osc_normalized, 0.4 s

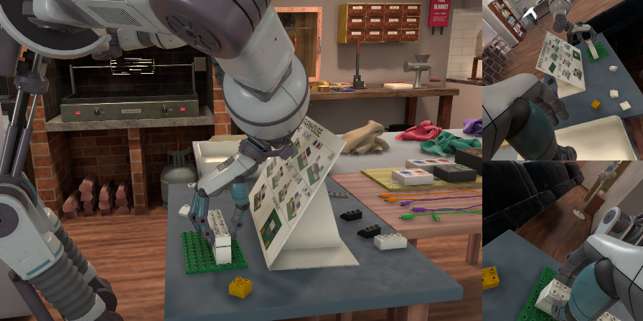R 299 -359 850, -1 0 -100, -97 23 1, 25, tips 21 35 153, 34 81 155, 10 80 154. L 581 297 1107, 0 0 -100, -1 100 0, 46, tips 21 -25 153, 33 -91 155, 9 -91 154. Base. Camera -4 -1130 1224, 40 88 -26, 91 -42 -2

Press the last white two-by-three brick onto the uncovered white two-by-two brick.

[-0.005, -0.003, -0.099, 0.000, 0.000, 0.000, 0.82, 0.000, 0.000, 0.000, 0.000, 0.000, 0.000, 0.000, 0.000, 0.000, 0.000, 0.000, 0.000, 0.000, 0.000, 0.000, 0.23, 0.000, 0.000, 0.000, 0.000, 0.000, 0.000, 0.000, 0.000, 0.000, 0.000, 0.000, 0.000]
